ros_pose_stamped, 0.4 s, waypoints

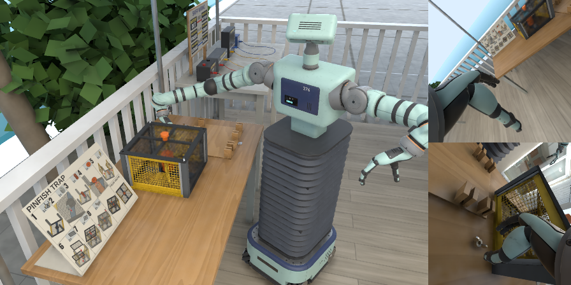R 386 -574 58, 22 -1 -98, 9 100 1, 50, tips 13 8 104, 20 71 106, 5 71 106. L 433 481 361, 0 0 -100, -71 71 0, 81, tips 13 10 103, 18 -89 104, 3 -90 105. Base. Camera 1326 708 972, -61 -61 -52, -70 71 -2
right_pose: {position: {x: 0.3864, y: -0.5738, z: 0.0581}, orientation: {x: 0.048, y: 0.993, z: 0.002, w: 0.109}}
right_gripper: {position: 0.0501}
right_thumb: {thumb_x: 0.0128, thumb_y: 0.0081, thumb_z: 0.1044}
right_index: {index_x: 0.0196, index_y: 0.0707, index_z: 0.1057}
right_middle: {middle_x: 0.0055, middle_y: 0.0709, middle_z: 0.1056}
left_pose: {position: {x: 0.4330, y: 0.4806, z: 0.3612}, orientation: {x: 0.383, y: -0.924, z: -0.002, w: 0.001}}
left_gripper: {position: 0.0806}
left_thumb: {thumb_x: 0.0127, thumb_y: 0.0103, thumb_z: 0.1033}
left_index: {index_x: 0.0178, index_y: -0.0890, index_z: 0.1043}
left_middle: {middle_x: 0.0034, middle_y: -0.0895, middle_z: 0.1053}
base: {forward: 0.0000, left: 0.0000, turn_left: 0.000}

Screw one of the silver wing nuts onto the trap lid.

right_pose: {position: {x: 0.3863, y: -0.5739, z: 0.0479}, orientation: {x: 0.048, y: 0.993, z: -0.001, w: 0.110}}
right_gripper: {position: 0.0505}
right_thumb: {thumb_x: 0.0130, thumb_y: 0.0081, thumb_z: 0.1045}
right_index: {index_x: 0.0195, index_y: 0.0708, index_z: 0.1057}
right_middle: {middle_x: 0.0055, middle_y: 0.0711, middle_z: 0.1056}
left_pose: {position: {x: 0.4329, y: 0.4807, z: 0.3612}, orientation: {x: 0.383, y: -0.924, z: -0.001, w: 0.001}}
base: {forward: -0.0001, left: -0.0001, turn_left: 0.000}
